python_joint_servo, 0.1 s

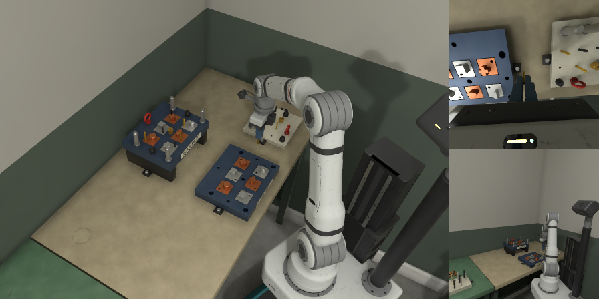R joints 110 16 108 0 56 -42, -105 -446 108, 0 0 -100, -93 -38 0, 5. Torso joints 422. Base. Camera 651 253 1142, -44 -51 -74, -79 61 4
arm.servo_j([1.924, 0.281, 1.880, -0.004, 0.981, -0.737])
arm.gripper.move(0.005)
torso.move(0.422)
base.move(0.000, 0.000, 0.000)

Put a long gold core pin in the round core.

arm.servo_j([1.826, 0.205, 1.959, 0.003, 0.982, -0.643])
arm.gripper.move(0.000)
